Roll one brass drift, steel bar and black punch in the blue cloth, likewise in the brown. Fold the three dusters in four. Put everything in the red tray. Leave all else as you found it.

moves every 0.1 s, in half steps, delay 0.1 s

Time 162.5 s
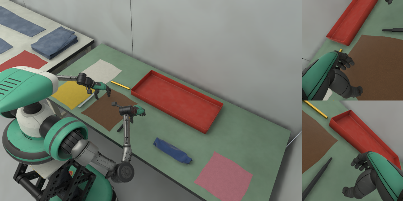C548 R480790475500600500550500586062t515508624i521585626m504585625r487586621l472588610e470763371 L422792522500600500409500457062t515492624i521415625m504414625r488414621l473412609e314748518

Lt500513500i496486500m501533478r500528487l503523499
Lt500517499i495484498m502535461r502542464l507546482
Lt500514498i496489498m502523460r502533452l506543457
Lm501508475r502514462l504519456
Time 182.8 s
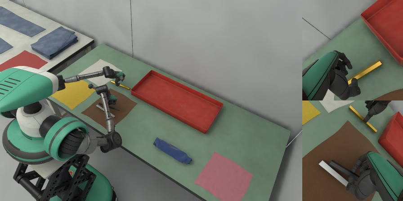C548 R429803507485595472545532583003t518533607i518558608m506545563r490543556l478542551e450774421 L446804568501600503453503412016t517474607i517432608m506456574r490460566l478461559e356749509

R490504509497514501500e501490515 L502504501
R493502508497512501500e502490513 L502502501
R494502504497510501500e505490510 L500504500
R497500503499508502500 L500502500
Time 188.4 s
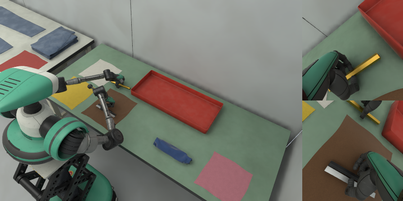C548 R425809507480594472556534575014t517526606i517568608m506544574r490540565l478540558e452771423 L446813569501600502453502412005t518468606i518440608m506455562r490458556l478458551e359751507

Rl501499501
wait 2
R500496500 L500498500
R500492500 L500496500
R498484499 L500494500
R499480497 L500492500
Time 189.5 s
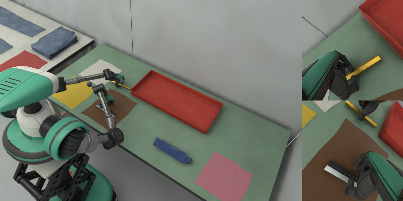C548 R425804507480594472554534577014t517526606i517568608m506544574r490540566l479539559e453770424 L446811569501600502453502412005t518468607i518441608m506455562r490457556l478458551e358751507

R515478480508468496500 L501488498
R522480474508468496500 L501490498
R527480469507468498500 L500488500
R531482464507468498500
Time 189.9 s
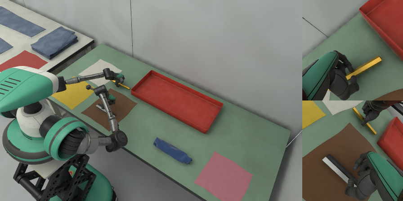C548 R429800503488596474537528588014t517526606i517568608m506544574r490540566l479539559e458769419 L446810569501600502453502412005t518468607i518441608m506455562r490457555l478458551e358750507

R534482463509468499500 L500490500
R534484461510468497500
R533486458508468496500 L500492500
R531488460507468498500 L498492499
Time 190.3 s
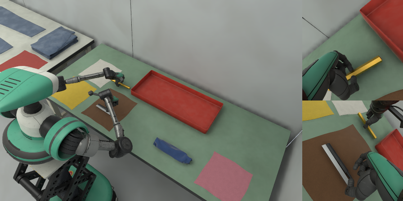C548 R436796496496598478517522596014t517526606i517568608m506544574r490540566l479539559e465767408 L446809569501600502453502412005t518468607i518441608m506455562r490457555l478458551e358750508

R528490461509468499500e533478441
R525492462509468499500 L499492497
R521492463510466501500
R517494461509464503500 L500492500
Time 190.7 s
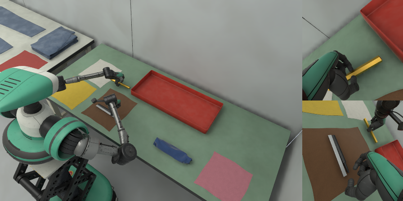C548 R442795488501599484495516599014t517526606i517568608m506544574r490540566l479539559e472763396 L446808569501600502453502412005t518468607i518441608m506455562r490457555l478458551e358750508

R516496459509464503500 L500494500
R514496458509464503500 L500492500
R512496458511464504500
R508498456511464504500 L498494499
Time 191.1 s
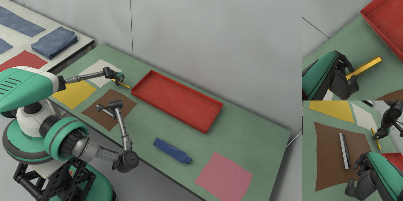C548 R445794480502600492469509595014t517526606i517568608m506544574r490540566l479539559e475759383 L446807569501600502453502412005t518468607i518441608m506455562r490457555l478458551e357750508

R506498462509470503500 L501494498
R506498468506474502500 L501494498
R504498476503480503500
R504500482503486503500
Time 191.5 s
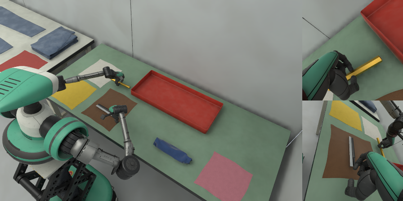C548 R447794473501600498450502587014t517526606i517568608m506544574r490540566l479539559e477753373 L446807569501600502453502412005t518468607i518441608m506455562r490457555l478458551e357750508

R501500490
L498496499
hold
hold
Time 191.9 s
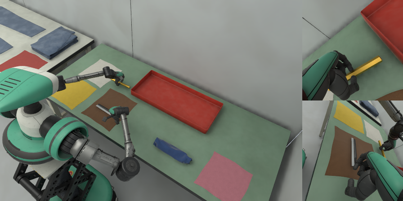C548 R447794472500600500447500585014t517526606i517568608m506544574r490540566l479539559e477751370 L446806569501600502453502412005t518468607i518441608m506455562r490457555l478458551e357750508

L499494497
L498492493
L497488490
L494486485
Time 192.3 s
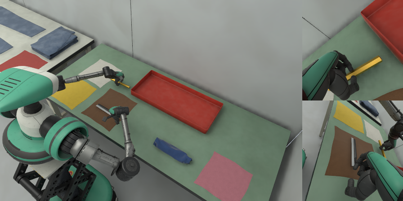C548 R447794472500600499447500585014t517526606i517568608m506544574r490540566l479539559e477752371 L446806568501600502453502412005t518468607i518441608m506455562r490457555l478458551e356750509

L494484479501500498500
L491486471501502496500e468508513
L488488460503504497500
L484490448505504497500
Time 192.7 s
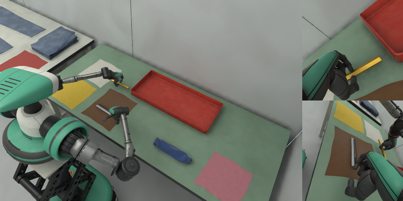C548 R447794472500600499447500585014t517526606i517568608m506544574r490540566l479539559e477752371 L444803564503600503452504412005t518468607i518441608m506455562r490457555l478458551e352751510

L483492433505504497500
L481492426505504497500
L479492419505504497500
L478492416505504497500e458518500
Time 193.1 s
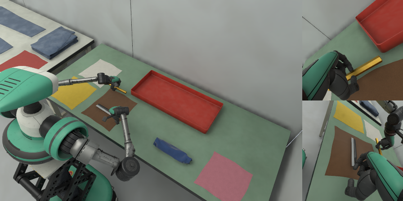C548 R447794472500600499447500585014t517526606i517568608m506544574r490540566l479539559e477751371 L441802550505600507450509414005t518468607i518441608m506455562r490457555l478458551e342756511

L476494416505504497500e460516499
L476496416505504497500e466518495
L477496418505504497500e471518492
L478496423505504497500e475516492
